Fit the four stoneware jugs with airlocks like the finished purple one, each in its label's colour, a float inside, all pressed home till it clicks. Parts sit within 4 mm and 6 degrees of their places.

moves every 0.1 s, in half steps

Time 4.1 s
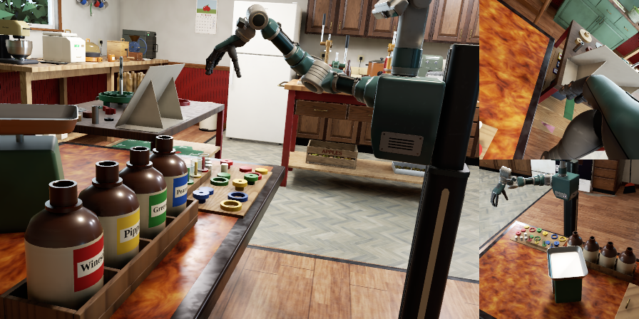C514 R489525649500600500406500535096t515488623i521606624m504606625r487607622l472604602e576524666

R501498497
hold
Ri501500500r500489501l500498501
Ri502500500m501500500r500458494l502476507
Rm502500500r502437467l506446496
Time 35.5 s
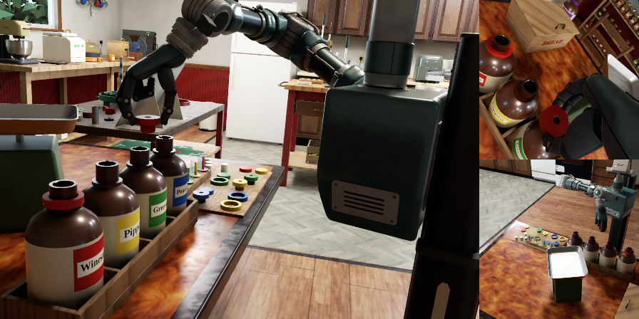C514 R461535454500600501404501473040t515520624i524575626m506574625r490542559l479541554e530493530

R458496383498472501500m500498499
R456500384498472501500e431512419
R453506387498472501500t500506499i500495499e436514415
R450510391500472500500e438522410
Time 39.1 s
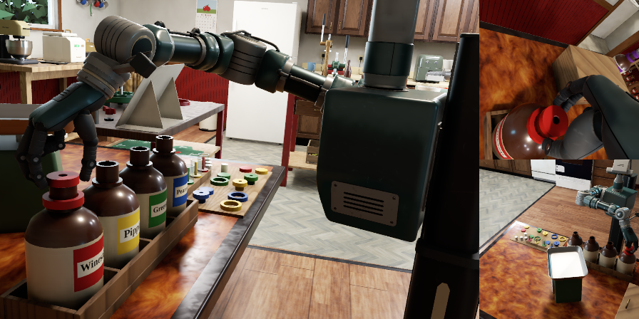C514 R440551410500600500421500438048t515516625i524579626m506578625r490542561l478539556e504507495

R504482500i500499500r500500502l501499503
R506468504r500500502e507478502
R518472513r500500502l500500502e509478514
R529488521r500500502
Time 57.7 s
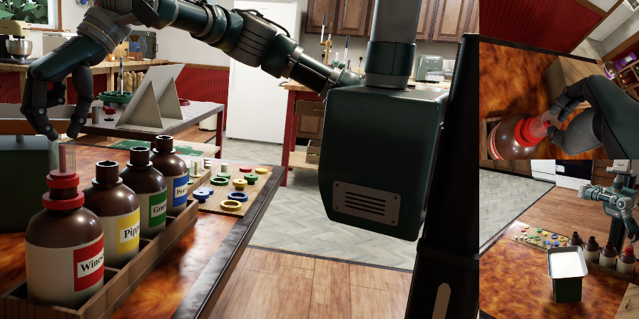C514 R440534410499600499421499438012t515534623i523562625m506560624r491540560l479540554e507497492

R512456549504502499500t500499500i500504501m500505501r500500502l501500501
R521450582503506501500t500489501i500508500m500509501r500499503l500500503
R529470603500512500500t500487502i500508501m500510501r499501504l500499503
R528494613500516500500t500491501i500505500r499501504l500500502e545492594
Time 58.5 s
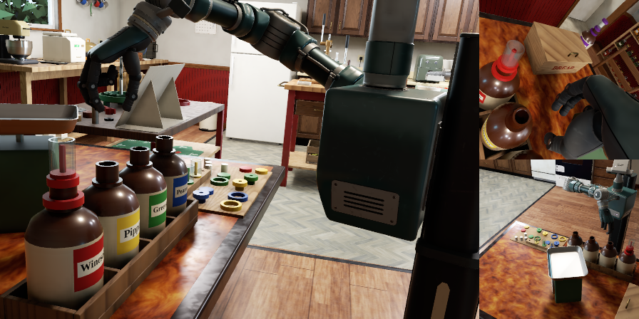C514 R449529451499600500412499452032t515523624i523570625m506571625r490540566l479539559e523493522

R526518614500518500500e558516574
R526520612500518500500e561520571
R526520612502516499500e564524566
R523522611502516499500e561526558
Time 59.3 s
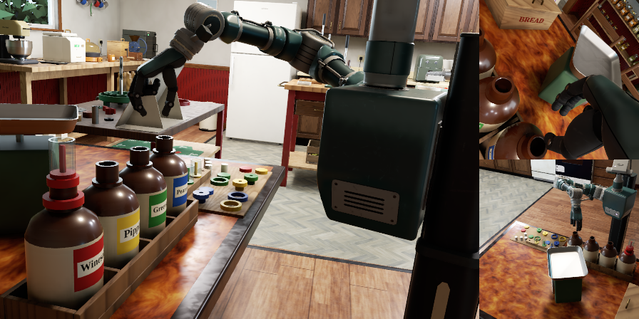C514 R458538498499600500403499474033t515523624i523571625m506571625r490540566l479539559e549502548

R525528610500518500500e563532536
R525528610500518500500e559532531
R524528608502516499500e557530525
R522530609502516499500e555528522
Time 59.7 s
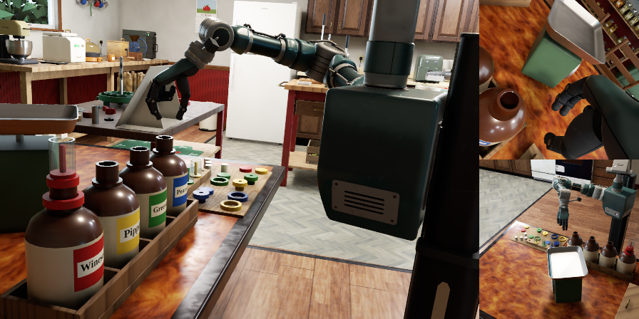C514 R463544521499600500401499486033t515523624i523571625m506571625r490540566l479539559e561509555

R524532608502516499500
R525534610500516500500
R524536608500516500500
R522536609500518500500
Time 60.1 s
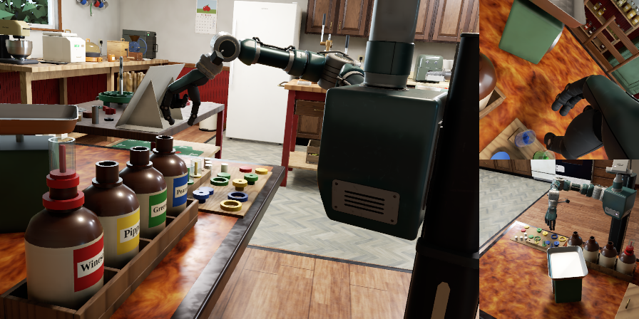C514 R467551544499600500400499497033t515523624i523571625m506571625r490540566l479539559e571515558

R524536607502518499500e533520507
R524536607502516499500e532518505
R524538607500516500500e521520505
R524542607500516500500e517522504
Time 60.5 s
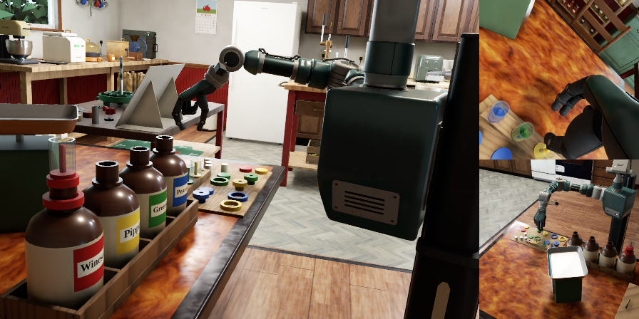C514 R472559567500600499400500509033t515523624i523571625m506571625r490540566l479539559e577519560

R524544607500518500500
R523546605502518499500
R522546603503516501500
R521550601503516501500
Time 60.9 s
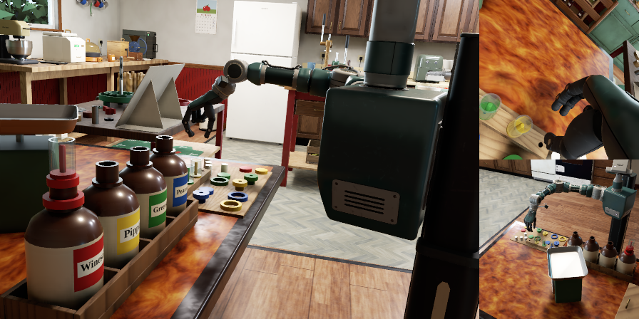C514 R476569589500600500402500521033t515523624i523571625m506571625r490540566l479539559e578524560

R523554600500516500500
R523556598500516500500e475524501
R521560595500516500500e467522498
R517556583503516501500
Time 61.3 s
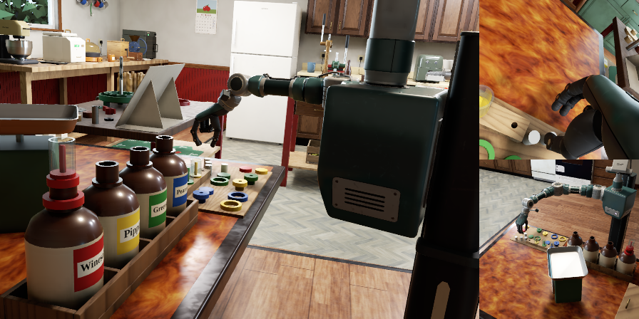C514 R481581610500600499405500532033t515523624i523571625m506571625r490540566l479539559e574528560

R514550565503510501500
R509530540500506500500
R506514515
hold
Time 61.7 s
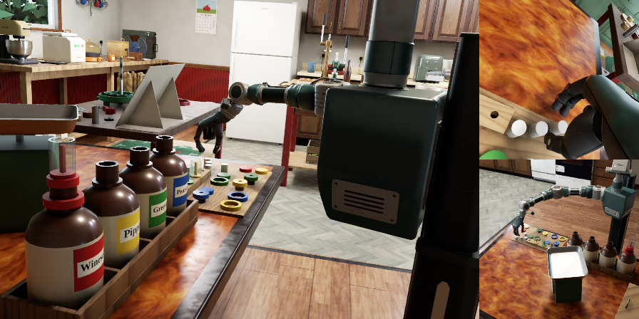C514 R482587617500600499406500535033t515523624i523571625m506571625r490540566l479539559e569532560

R500496496503500501500
hold
hold
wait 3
R500496494
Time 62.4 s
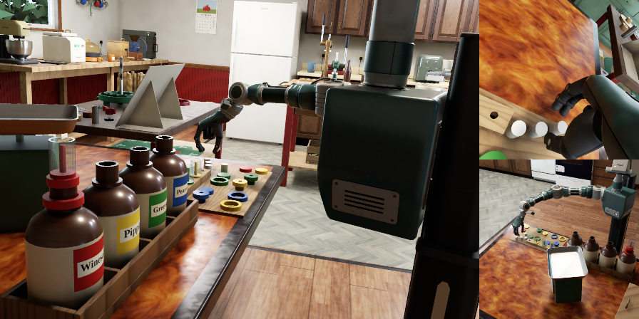C514 R482587617499600500406499535033t515523624i523571625m506571625r490540566l479539559e570532560

hold
hold
hold
R506516498t500501500m500499500
R507534497499500498500t500506499i500498500m500497499r500500498l500500499
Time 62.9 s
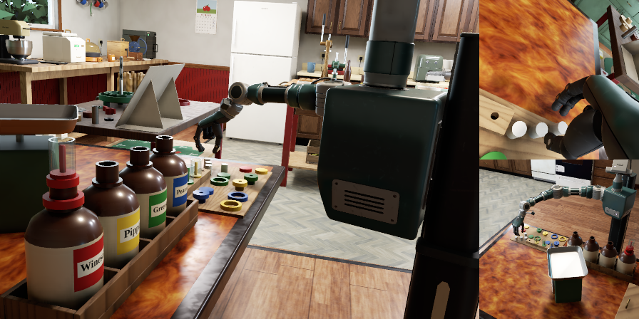C514 R482587617499600500406499535032t515523624i523571625m506571625r490540566l479539559e570532560

R510544498t500502500i500499500m500498500r500500499l501500500
R505542496t500502500m500499500
R502532495t500505499i500498499m500497499r500500498l500500499
R500524496t500501500i501500500m500499500r500500501l500500501
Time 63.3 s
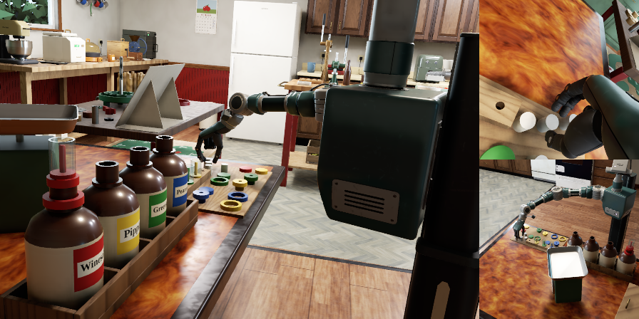C514 R483596617500600500406500535026t515527624i523569625m506568625r490540565l479539559e570536559

Rt500498501i500500501
R500504496i500500501
hold
Rt500506500i500495500m500495500
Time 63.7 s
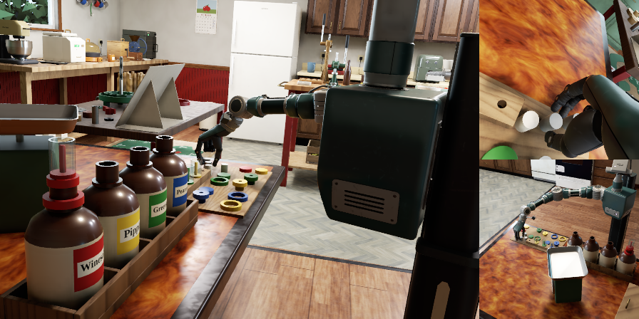C514 R483598617500600500406500535027t515526625i524568626m506568625r490540566l479539560e569537559

Ri500494500
Rt500506500i500494500m500495500
Rm500495500
Rt500500499i500499499m500495500
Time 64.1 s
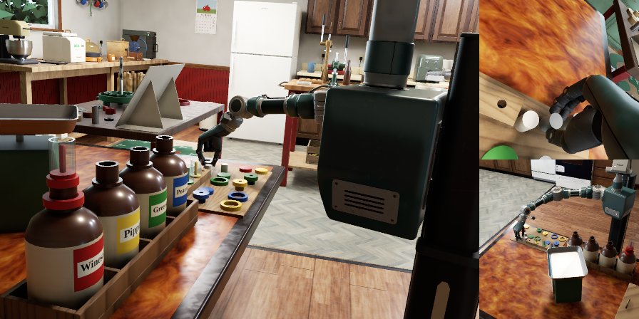C514 R483598617500600500406500535017t515530625i524563626m506562626r490540566l479539560e569537559

Rt500504499i500497499m500499500
Rt501509498i499496499m500499499r500500498l500500499
Rr500500497l500500497
Rr500500497
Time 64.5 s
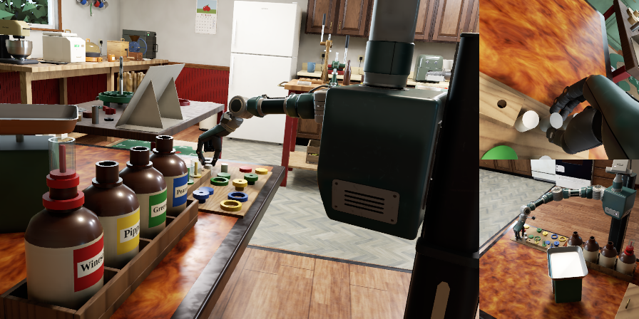C514 R483598617500600500406500535016t515531625i524563626m506562626r490540564l478539558e569537559

Ri500495499m500497499r500500497l501500497
Rr500500497
Rl500501498
Rr500501498l500501498
R501494497
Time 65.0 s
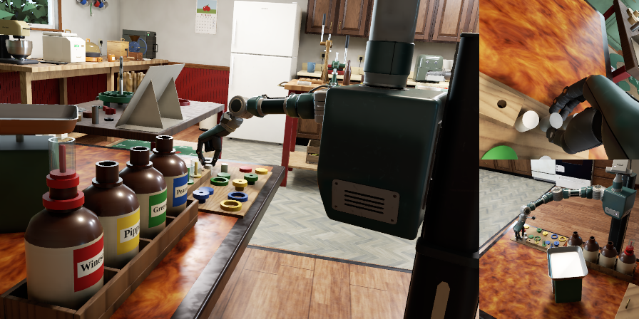C514 R483598617500600500406500535016t515531625i525563626m507562626r490540561l479540555e569537559

R500470496r500501498
R500442494m500497498l500500499
R497412482500498500500r500501499e510460505
R496398467500492500500t501508498e512456504
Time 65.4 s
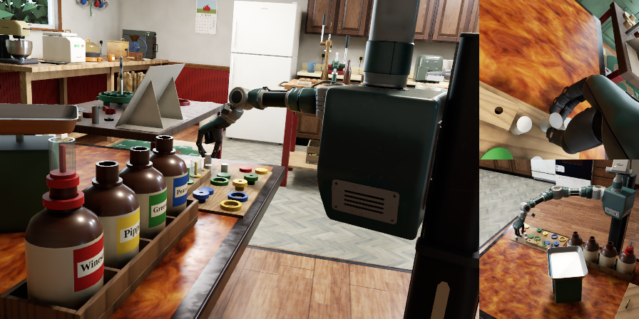C514 R482588616500600500406500535016t515531625i525563626m507562625r490541559l478540553e571533560

R491392450500488500500e516458502
R488398436500486500500i498495498r499501499l500501499e519460499
R485410422500486500500
R482418413500484500500t501509498
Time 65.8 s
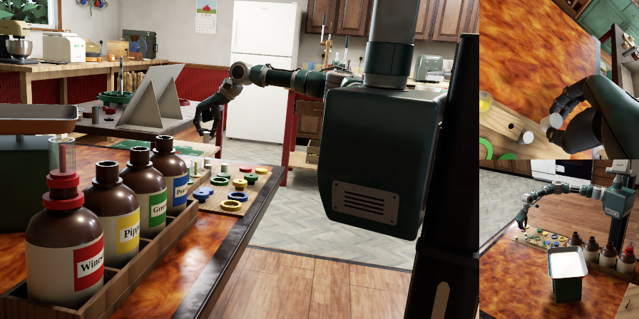C514 R480568604500600500404500526016t515531625i524563625m507562625r490542558l478541553e576524560

R481426405500484500500
R480434403500484500500
R480440398500484500500
R479444395500484500500e497476497
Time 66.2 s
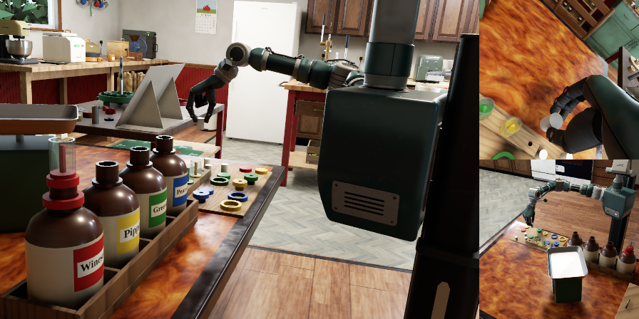C514 R476555585500600500401500515016t515531625i524563625m507562625r490542558l478541552e578520560

R478450391499484498500e490474495
R478454391500486500500e483474496
R477460389498486501500
R477460389498484501500
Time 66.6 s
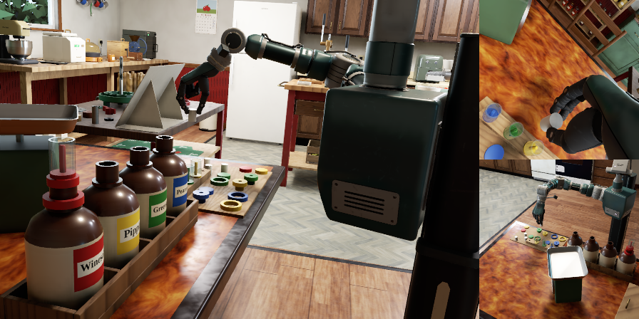C514 R472545563500600500400500505016t515531625i524563625m507562625r490542558l478541552e576514559

R476464387500484500500
R476466387500484500500e469476491
R478468386500484500500e468472489
R478468386500484500500
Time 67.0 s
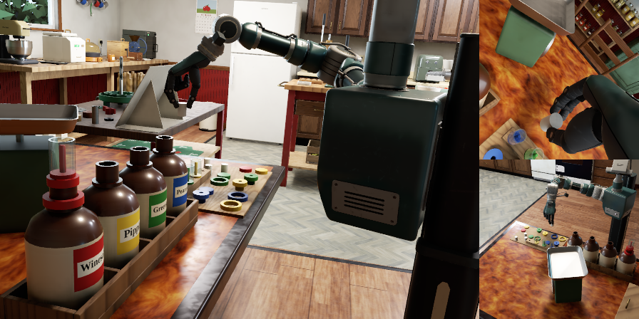C514 R467539541500600500400500494016t515531625i524563625m507562625r490542558l478541552e570510557

R477472385498484501500
R475474385498484501500
R477476385500486500500e449474479
R477476385500486500500e447468473
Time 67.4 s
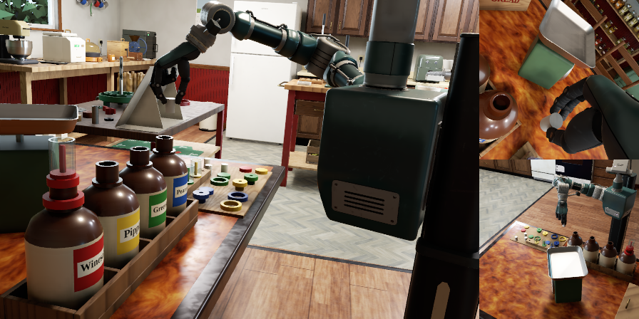C514 R462533518500600500401500483016t515531625i524563625m507562625r490542558l478541552e560505553

R477478385500484500500e444470470
R477480385498484501500e440476467
R475482383498484501500e439476463
R477482383500484500500
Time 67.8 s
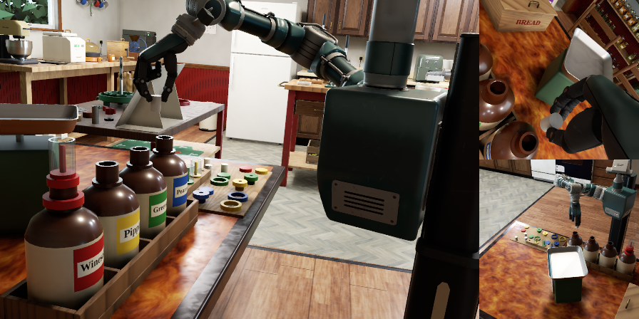C514 R458529495500600500404500472016t515531625i524563625m507562625r490542558l478541552e548498546

R477482383500484500500
R477484383500486500500
R475486385498486501500e438480444
R477488385498484501500e440480439
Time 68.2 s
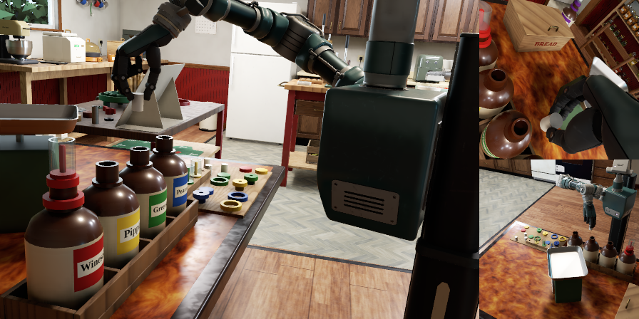C514 R453526471500600500407500462016t515531625i524563625m507562625r490542558l478541552e535494535

R477488383500484500500e440484433
R477488383500484500500e439488429
R477490383500484500500e441490424
R477490383498486501500e444494421
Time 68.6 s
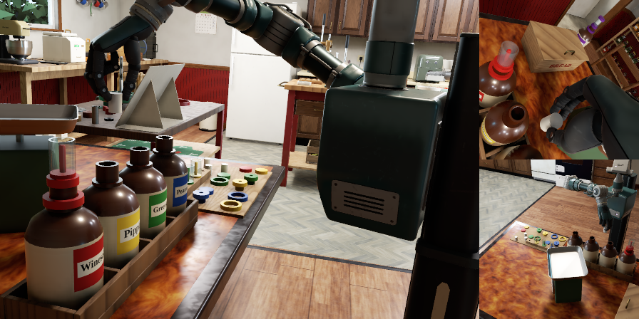C514 R448524448501600500412501452016t515531625i524563625m507562625r490542558l478541552e523490520

R477492383499486503500e446498416
R477492383499484503500e451500410
R477494385500484500500e455504406
R477496389500486500500e461504404
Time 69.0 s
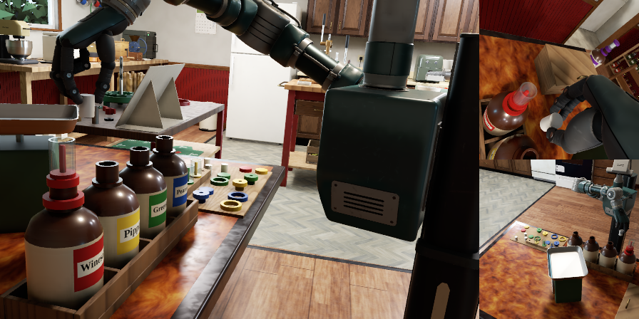C514 R443522425501600500418501443016t515531625i524563625m507562625r490542558l478541552e513490502

R481498406498490501500e476494415
R487500428498492501500e488490434
R494498462e494494462
Re497500486
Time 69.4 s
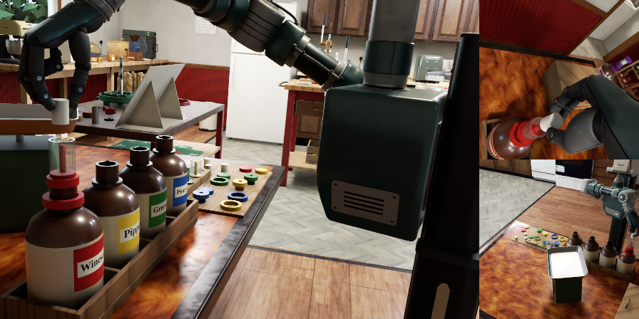C514 R440522409501600500422501438016t515531625i524563625m507562625r490542558l478541552e510489488

hold
hold
hold
R504500499
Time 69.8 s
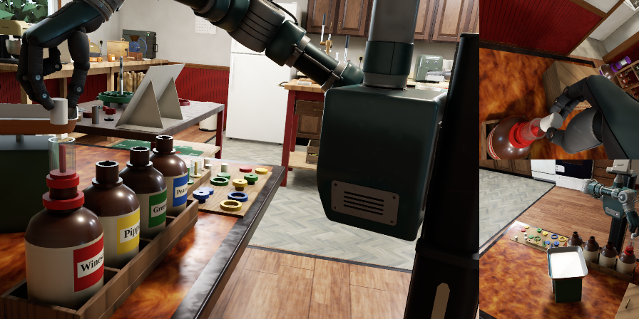C514 R440522409501600499421500438016t515531625i524563625m507562625r490542558l478541552e510489488

R504502499
R503512501499500498500
R501522502500500494500
R501528502500500494500
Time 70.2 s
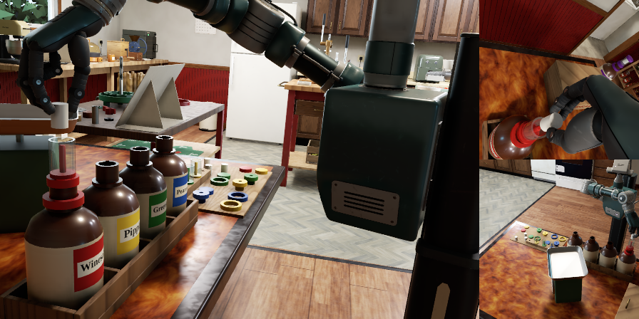C514 R440524410502600499421501438016t515531625i524563625m507562625r490542558l478541552e510490488

R501526502
R503524501
R503522501
R504524499
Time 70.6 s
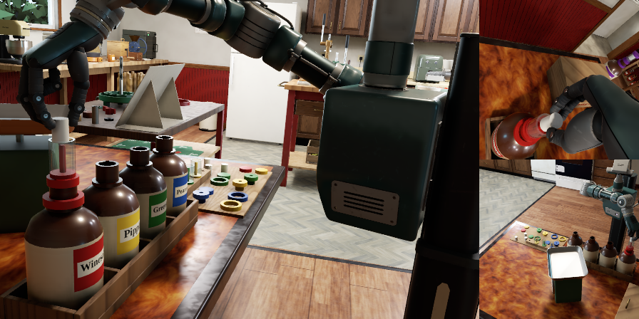C514 R440530410504600499421503438016t515531625i524563625m507562625r490542558l478541552e508492489

R504522499
R502520499
R501514502t501507498i500496499m499498499
R503508501t500502500i500499500m500499500
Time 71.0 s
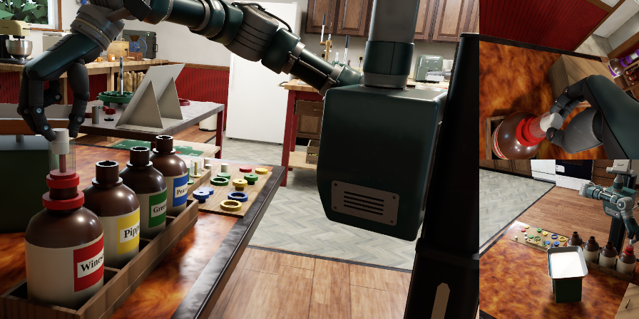C514 R440533410503600499421502438016t515531625i524563625m506562625r490542558l478541552e508494490

Rt500499500i500501500m500501500
R502508499t500499500i500502500m501502500
R502508499501500497500t500499500i500503500m500502500
Rt500498499i500504500m500503500
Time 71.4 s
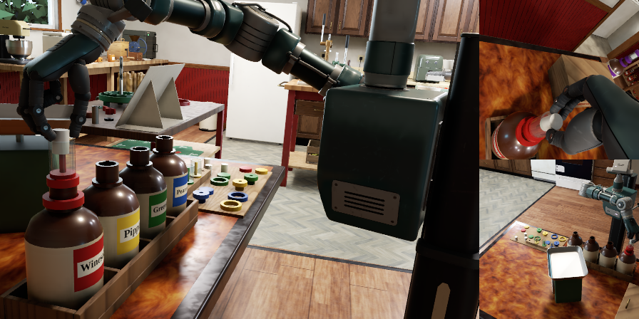C514 R440533410504600499421502438019t514529625i524564625m507563624r490542558l478541552e508494490

Rt501495500i500506501m500506501r500499501l500499501
Rt501496500i500507501m500507501r500500502l501498503
Rt500498500i500508501m500507501r501497504l500499502
Ri500508501m500507501r501497504l500500502
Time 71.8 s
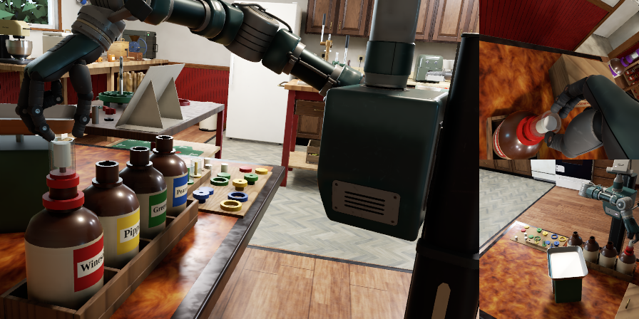C514 R440534410504600499421502438027t515525625i524569625m506566624r490541560l478540555e508494490

Ri500501500m500507502r500498504l500500502
Ri500497500
Ri500496500m500508504l501500502
Rr500501501
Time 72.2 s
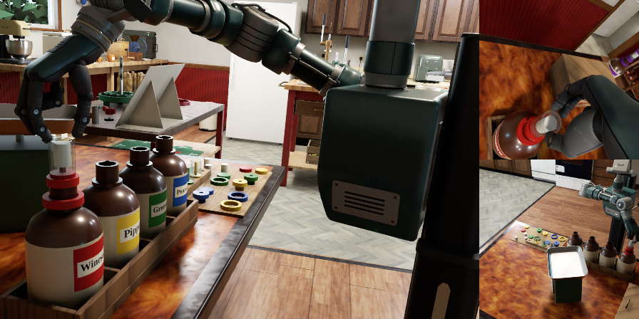C514 R440534410504600499421502438027t515525625i524569625m506567623r490539564l478540557e508494490

Rm499509504r500501501l500500502
Rr500501501
R501492502t500495500i500505500m499516503r500500501
R503466507t500489500i500511500m500524502r500500501
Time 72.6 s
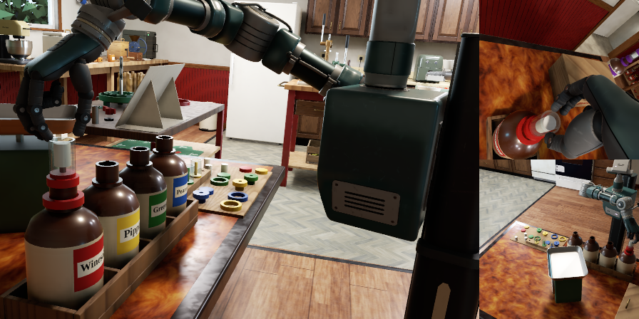C514 R440533410504600499421503438037t515522625i524571625m506578627r490540566l478540559e508494490

R512448532500504500500t500488500i500512500m500516500l501499501e520470520
R528446567501512502500m501501499
R540462598501520502500m501494499
R545480613500526500500
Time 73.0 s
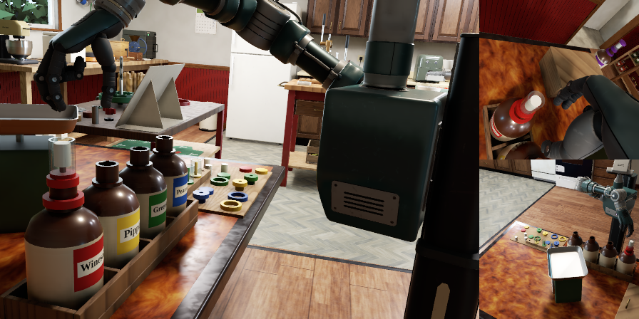C514 R445524425503600499416502446054t515512625i524581625m507583626r490540566l479539560e514488500

R544496616502528499500e560478595
R544504614502528499500m500499500e566480588
R542510610502528499500e567486581
R542514610502528499500e569496579
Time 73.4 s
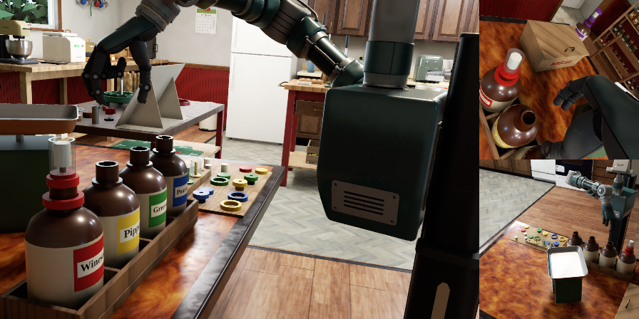C514 R453525448503600498407502464054t515512625i524581625m507582625r490540566l479539560e527484519

R542518610502528499500e571500574
R542520610502528499500e571504569
R542522610502528499500e574508564
R541522608502528499500e574512559
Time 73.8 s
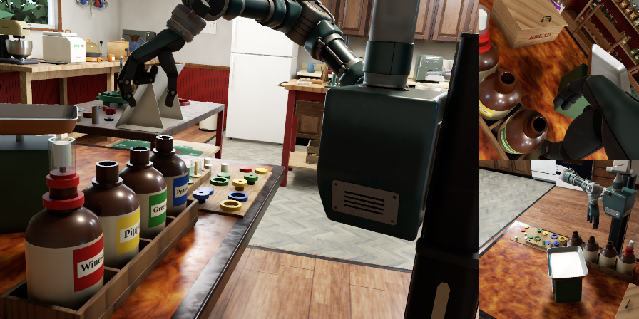C514 R462529471503600498401502483054t515512625i524581625m507582625r490540566l479539560e542484533

R540524609502528499500e573518556
R540526609503528501500e573522551
R541528606503526501500e574526547
R541528606502526499500e574528542
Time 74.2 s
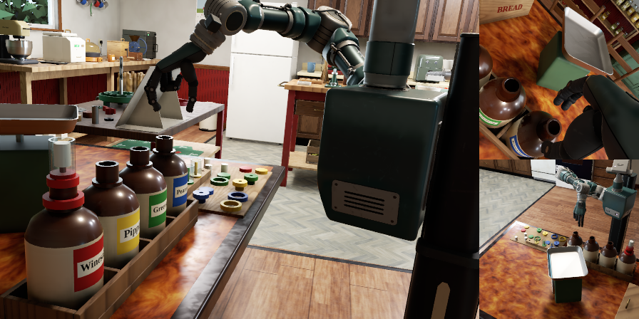C514 R470534494502600498400502502054t515512625i524581625m507582625r490540566l479539560e557488544

R541528606502528499500
R539532607504528499500
R541532606502528499500
R541532606502528499500e569536525
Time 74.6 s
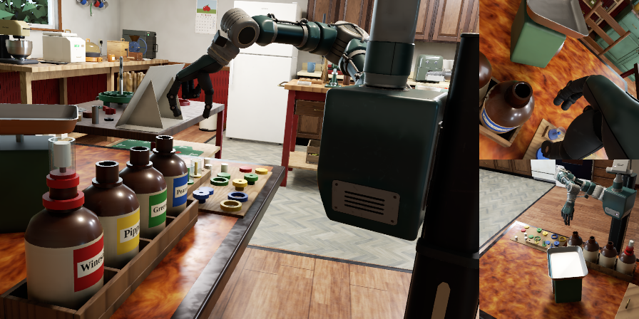C514 R477541517502600498402502522054t515512625i524581625m507582625r490540566l479539560e571496552

R541534606502528499500e568536521
R538534605503528501500e562538517
R538536605503528501500e560542516
R538536605503528501500e556540511
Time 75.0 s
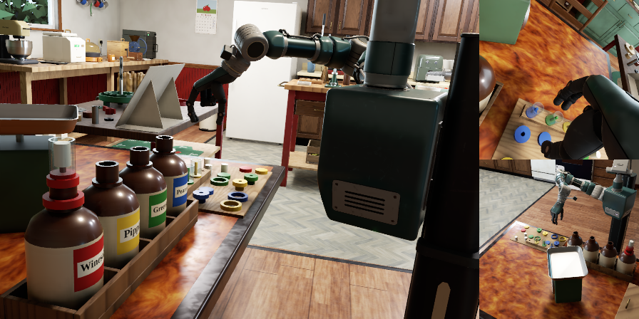C514 R485548539501600498409501540054t515512625i524581625m507582625r490540566l479539560e585503556

R540538605502528499500
R540538605502528499500
R540540605502528499500
R539540603502528499500
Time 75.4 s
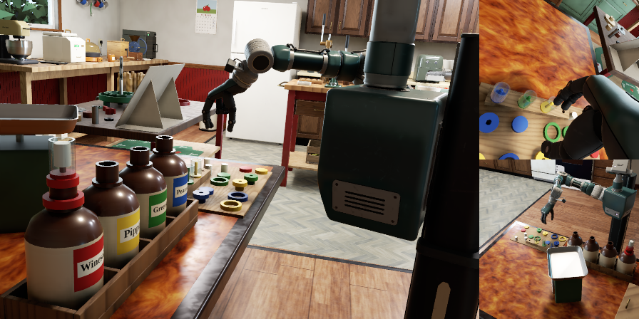C514 R493557561501600498418502557054t515512625i524581625m507582625r490540566l479539560e594511558

R537542603502528499500e532526500
R537542603503528501500e530524499
R537544602503528501500e522524500
R539548601503528501500e515522501
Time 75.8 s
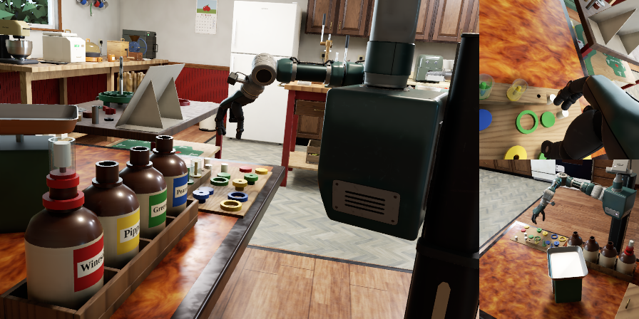C514 R500566583500600499431501572054t515512625i524581625m507582625r490540566l479539560e600517558

R537548602503528501500
R539550601502528499500
R538552599502528499500
R535554598503528501500
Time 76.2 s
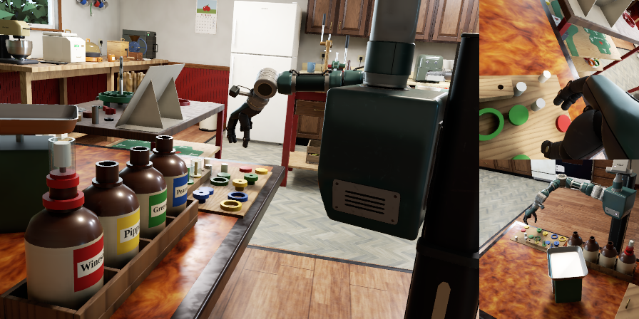C514 R508577604500600499446501584054t515512625i524581625m507582625r490540566l479539560e601520558

R535556596503528501500
R536560593503528501500
R531556582502524499500
R525548565502518499500
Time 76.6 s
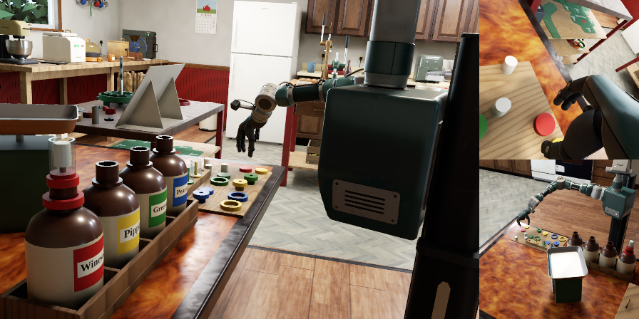C514 R514589623500600500462500593054t515512625i524581625m507582625r490540566l479539560e596523559

R515530539503510501500
R506512517
hold
R499498496500500500500
